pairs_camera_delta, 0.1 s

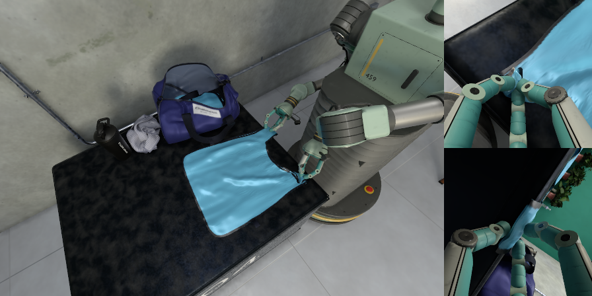R 232 -97 1034, -65 76 -4, -32 -32 -89, 20, tips 0 -20 148, 14 8 147, -14 9 147. L 328 105 858, -33 89 32, -83 -12 -54, 0, tips 0 5 147, 11 -6 147, -6 -3 147. Camera 834, -9 -54 -83

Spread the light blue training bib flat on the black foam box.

R: position x=-2 y=+1 z=-2 rotation rx=-0.1 ry=-0.3 rz=+0.2 grip=-18 thumb thumb_x=+0 thumb_y=+8 thumb_z=-1 index index_x=-5 index_y=-3 index_z=+0 middle middle_x=+6 middle_y=-4 middle_z=-1 | L: position x=+0 y=+0 z=+0 grip=+20 thumb thumb_x=+0 thumb_y=-21 thumb_z=-13 index index_x=-25 index_y=+14 index_z=-18 middle middle_x=+25 middle_y=+14 middle_z=-21
